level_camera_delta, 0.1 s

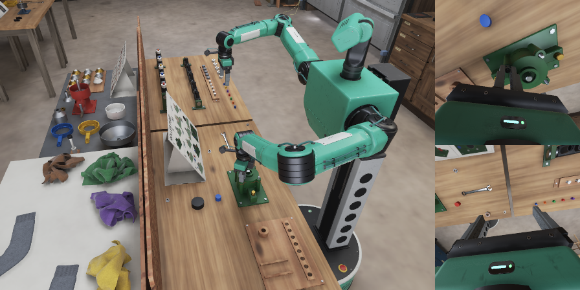R 42 789 1567, 0 100 0, -22 0 98, 110. L 113 980 1010, 0 100 0, 38 0 92, 12. Base. Camera 1083, 0 62 78, 100 -1 0

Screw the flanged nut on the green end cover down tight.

R500499500500500500500 L500500499500549500488
